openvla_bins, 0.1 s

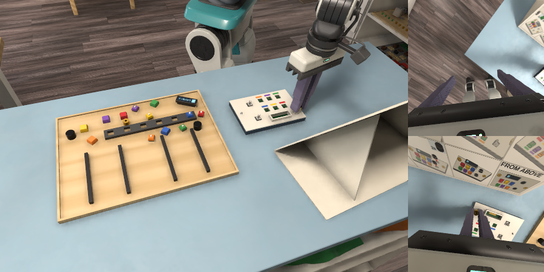R 246 -81 755, -3 65 76, -86 37 -35, 14. L 510 -469 841, -3 65 76, -41 68 -60, 128. Base. Camera 552, 3 -65 -76

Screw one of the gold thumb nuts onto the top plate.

128 128 128 127 153 158 1 128 128 128 128 128 128 255 128 128 128
